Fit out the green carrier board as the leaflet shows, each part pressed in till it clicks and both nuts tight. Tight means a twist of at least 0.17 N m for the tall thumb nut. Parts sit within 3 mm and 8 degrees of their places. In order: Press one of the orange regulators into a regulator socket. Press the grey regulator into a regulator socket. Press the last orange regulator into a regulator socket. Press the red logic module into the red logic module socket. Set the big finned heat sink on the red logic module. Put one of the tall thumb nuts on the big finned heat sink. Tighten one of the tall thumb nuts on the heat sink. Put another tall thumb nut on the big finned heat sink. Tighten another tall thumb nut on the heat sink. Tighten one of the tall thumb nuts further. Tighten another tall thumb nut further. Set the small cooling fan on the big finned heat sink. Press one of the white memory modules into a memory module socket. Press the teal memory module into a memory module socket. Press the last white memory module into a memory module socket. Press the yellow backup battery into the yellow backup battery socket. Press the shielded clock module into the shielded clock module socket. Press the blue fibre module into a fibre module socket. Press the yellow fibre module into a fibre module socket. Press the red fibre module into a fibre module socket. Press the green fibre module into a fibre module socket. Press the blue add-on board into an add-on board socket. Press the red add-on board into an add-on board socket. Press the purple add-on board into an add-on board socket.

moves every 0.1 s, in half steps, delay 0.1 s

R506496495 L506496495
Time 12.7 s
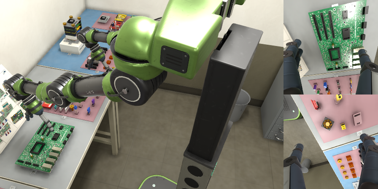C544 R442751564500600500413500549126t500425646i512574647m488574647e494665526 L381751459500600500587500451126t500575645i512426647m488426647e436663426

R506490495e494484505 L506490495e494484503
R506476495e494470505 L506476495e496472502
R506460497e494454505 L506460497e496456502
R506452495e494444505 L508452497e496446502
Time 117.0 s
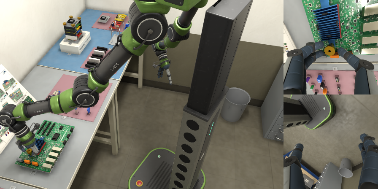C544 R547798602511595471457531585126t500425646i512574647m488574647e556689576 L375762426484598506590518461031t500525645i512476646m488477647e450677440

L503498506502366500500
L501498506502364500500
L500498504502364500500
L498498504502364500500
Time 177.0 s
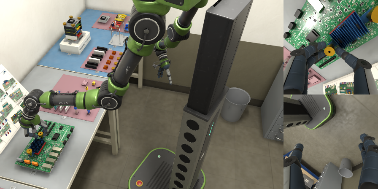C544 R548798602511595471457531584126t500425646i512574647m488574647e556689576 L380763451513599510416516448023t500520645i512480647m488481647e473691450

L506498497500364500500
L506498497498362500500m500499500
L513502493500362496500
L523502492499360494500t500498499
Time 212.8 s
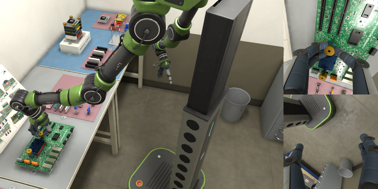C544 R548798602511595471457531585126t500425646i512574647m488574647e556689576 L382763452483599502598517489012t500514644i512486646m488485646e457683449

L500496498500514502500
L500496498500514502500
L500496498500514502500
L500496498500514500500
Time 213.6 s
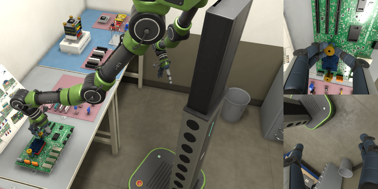C544 R548798602511595471457531585126t500425646i512574647m488574647e556689576 L381763452484599505595517473012t500514644i512486646m488485645e457682450

L500496498500514502500
L500496498500514502500
L500496498498514502500
L500496498498522500500
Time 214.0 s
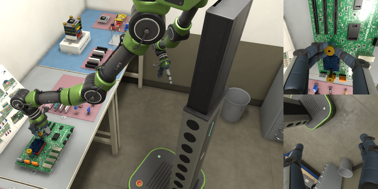C544 R548798602511595471457531585126t500425646i512574647m488574647e556689576 L381763452484599506592517466012t500514644i512486646m488485645e458683450

L500496498500532500500
L500496498500538500500
L500496498500538502500
L500496498500528502500
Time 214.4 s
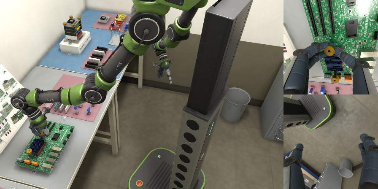C544 R548798602511595471457531585126t500425646i512574647m488574647e556689576 L381763452486599509586517451012t500514644i512486646m488485645e458683450

hold
hold
Lt500470483m500526487
hold
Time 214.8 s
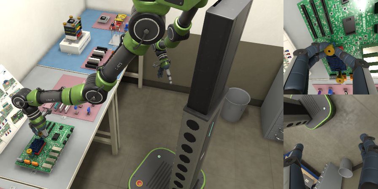C544 R548798602511595471457531585126t500425646i512574647m488574647e556689576 L381763451486598511579517441012t500515644i512486646m488485645e459683451

Lt500476488i500522490m500520491
L500496500500496500500t500492497i500508498m500507498
L500496500500492500500t500501500i500499500m500499500
L502496500500480500500t500501500i500498500m500498500
L502498500500464502500t500502500i500497500m500497500
L504498500500440502500t500502500i500496500m500496500
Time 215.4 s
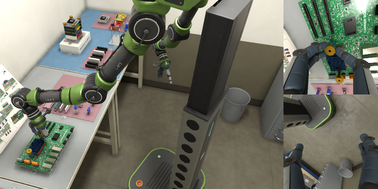C544 R548798602511595471457531585126t500425646i512574647m488574647e556689576 L381763452486599510582517445016t500518645i512484647m488484646e458683451

L504498502500418500500t500506500i500492500m500494500
L504500504500400500500t500507500
L502500504500388500500t500504500i500496499
L502500504502380500500i500499500
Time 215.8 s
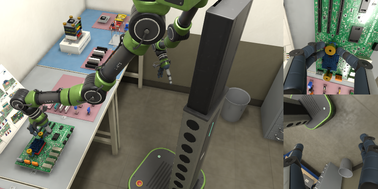C544 R548798602511595471457531585126t500425646i512574647m488574647e556689576 L381763452482598502597518486028t500523645i512478647m488478646e458683450

L502498502502376500500
L502498502502376500500
L502498502502378500500
L500498502502386500500
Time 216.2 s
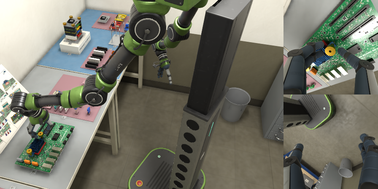C544 R548798602511595471457531585126t500425646i512574647m488574647e556689576 L381763452485598490581518556031t500525645i512476647m488477646e459684448

L500498502502400500500
L500498502500422500500
L502498500500444500500
L502498500500468500500
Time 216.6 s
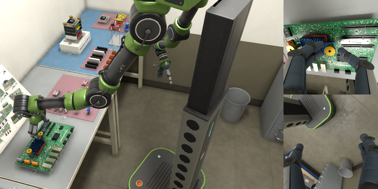C544 R548798602511595471457531585126t500425646i512574647m488574647e556689576 L381763453494598484533518593031t500525645i512476647m488477646e463686447

hold
hold
hold
L502498498500502500500t500497501i500505500m500503501
L502500498500506500500t500496501m500504501
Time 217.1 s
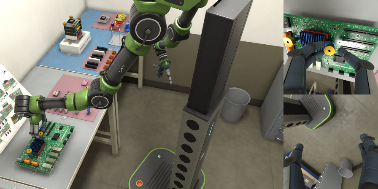C544 R548798602511595471457531585126t500425646i512574647m488574647e556689576 L381763453496598483519518597031t500525645i512476647m488477646e464686447

L502500498500512500500t500496500i500506500m500504500
L502498500500518500500t500494500i500506500m500506500
L504498500500528500500t500494500i500506500m500506500
L504498500500534500500t500495500i500506500m500505500
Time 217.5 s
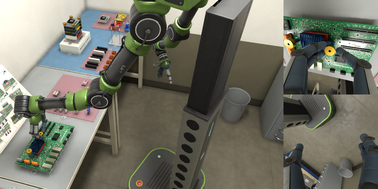C544 R548798602511595471457531585126t500425646i512574647m488574647e556689576 L381763453495598483525518595021t500520646i512483647m488482647e463686447

L504498498500538500500t500493497i500506497m500505498
L504500498500540500500t500480491i500516493m500515494
L504498498500540500500t500469482i500525487m500524488
L504498498500540500500t500467480i500527486m500526487
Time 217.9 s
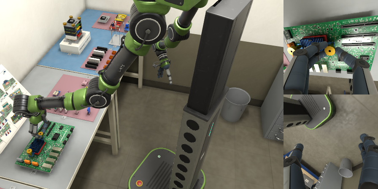C544 R548798602511595471457531585126t500425646i512574647m488574647e556689576 L381763453492598485545517587014t500516645i512485647m488485646e462685447

L504496498500540500500i500528486m500526487
L502496498500538500500
L502496498500530500500
L502496498500522500500
